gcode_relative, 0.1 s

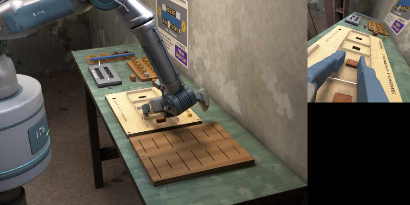R 516 206 17, -37 79 -49, 91 42 1, 37. Base. Camera 681 -1115 651, -12 90 -42, 99 12 -3

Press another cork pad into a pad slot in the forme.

G91 G1 X0.6 Y1.2 Z0.0 A0.0 B0.0 C0.0 S43.5
